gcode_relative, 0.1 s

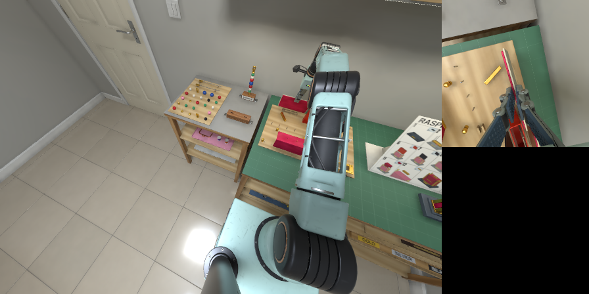R 783 32 141, 23 0 -97, 97 1 23, 6. Base. Camera -17 163 720, 47 21 -85, 40 -91 0

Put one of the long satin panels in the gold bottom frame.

G91 G1 X-0.6 Y-1.2 Z21.3 A0.1 B-1.4 C0.0 S0.0
